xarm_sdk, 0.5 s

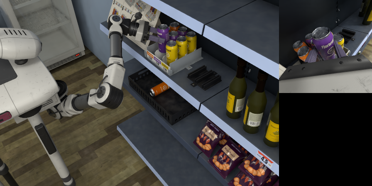R 767 -142 508, 73 -59 -34, -63 -77 0, 52. Base. Camera 90 -1113 1259, 35 65 -68, 83 -55 -11
arm.set_servo_cartesian([766.8, -142.0, 507.5, 179.7, -70.1, -38.9])
arm.set_gripper_position(404)
base.move(0.0, 0.0, 0.0)

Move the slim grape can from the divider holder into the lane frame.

arm.set_servo_cartesian([768.8, -141.3, 469.9, 179.8, -70.2, -39.4])
arm.set_gripper_position(328)
